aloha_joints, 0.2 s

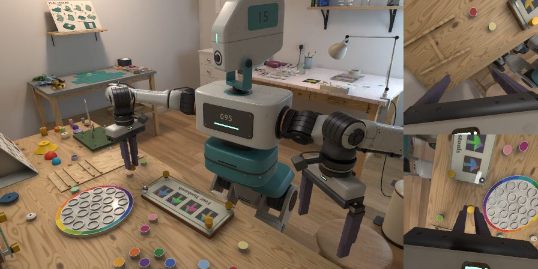R joints 101 61 -82 119 -76 104 -29, 375 -260 92, -1 -1 -100, 100 -1 -1, 21. L joints 137 80 -114 114 -72 108 0, 346 394 125, -1 -1 -100, -58 -82 1, 128. Torso joints 196. Base. Camera 907 479 617, -71 -55 -43, -60 80 -3
[2.400, 1.398, -1.990, 1.991, -1.264, 1.879, -0.001, 1.00, 1.770, 1.057, -1.423, 2.073, -1.323, 1.811, -0.504, 0.16, 0.196, 0.000, 0.000, 0.000]

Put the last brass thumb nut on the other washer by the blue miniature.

[2.400, 1.398, -1.990, 1.990, -1.264, 1.879, -0.002, 1.00, 1.752, 0.941, -1.412, 2.035, -1.333, 1.792, -0.588, 0.09, 0.196, 0.000, 0.000, 0.000]
